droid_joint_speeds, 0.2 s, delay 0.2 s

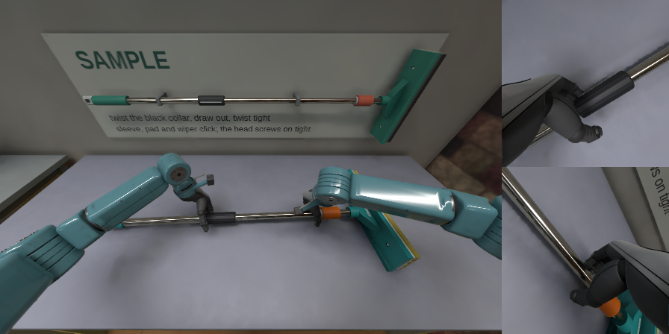R joints 78 45 -86 113 46 -86 62, 475 -208 41, -23 -23 -95, 97 5 -25, 35, tips 15 22 124, 21 72 126, 4 72 125. L joints 57 33 -54 95 64 -94 59, 457 141 32, -60 -24 -76, -78 -3 62, 46, tips 15 -16 124, 21 -78 126, 4 -76 125. Torso joints 270. Base. Head 0 41. Camera 167 0 532, 75 0 -66, 0 -100 0

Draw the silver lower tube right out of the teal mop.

[0.03, -0.06, 0.03, 0.01, 0.03, -0.08, 0.03, 0.63, 0.000, 0.000, 0.000, 0.000, 0.000, 0.000, 0.000, 0.000, 0.000, 0.00, 0.00, 0.00, 0.02, -0.02, 0.00, 0.01, 0.50, 0.000, 0.000, 0.000, 0.000, 0.000, 0.000, 0.000, -0.005, 0.001, 0.000, 0.000, 0.000, 0.00, 0.00, 0.00]
